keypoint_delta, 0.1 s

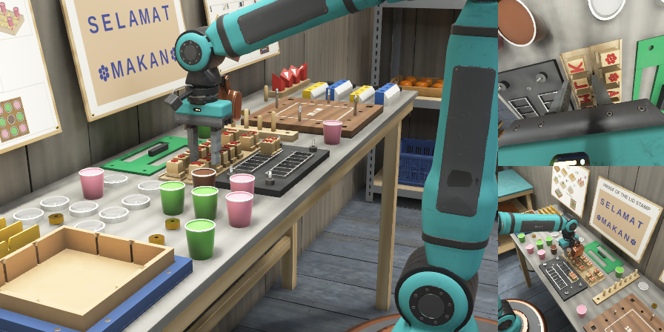R -97 410 1307, 0 100 0, -90 0 43, 39. Camera 455, 0 31 95, 100 1 0

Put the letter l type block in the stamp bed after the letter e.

R501510500
